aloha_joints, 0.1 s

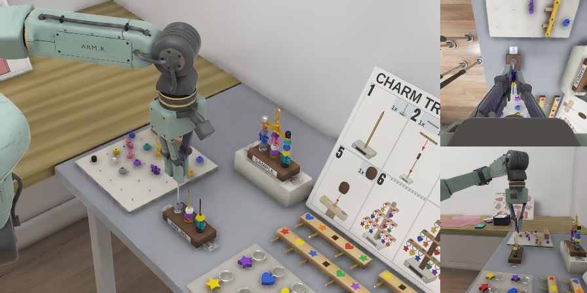R joints -56 107 80 121 -110 -89 -141, 623 -54 125, 0 0 -100, 97 -26 0, 7. Torso joints 612. Base. Camera -168 -657 935, 67 43 -61, 56 -83 2
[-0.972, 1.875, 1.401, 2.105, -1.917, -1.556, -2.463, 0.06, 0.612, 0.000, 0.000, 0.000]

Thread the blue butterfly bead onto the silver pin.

[-0.972, 1.869, 1.409, 2.109, -1.908, -1.551, -2.465, 0.04, 0.612, 0.000, 0.000, 0.000]
